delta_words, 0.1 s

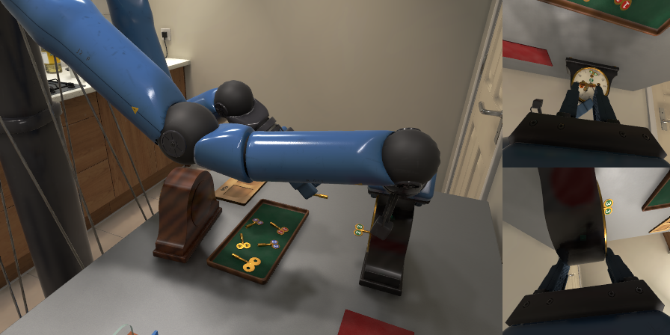R 272 338 589, 30 64 70, -92 0 39, 67. L 117 343 624, 67 69 -27, 37 -1 93, 29. Base. Camera 493, 0 44 90, 100 0 0

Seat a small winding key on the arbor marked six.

R left 1 down 2 tipleft 1 close 10 L right 13 down 12 near 5 tipnear 3 tipleft 1 close 10 B500500500
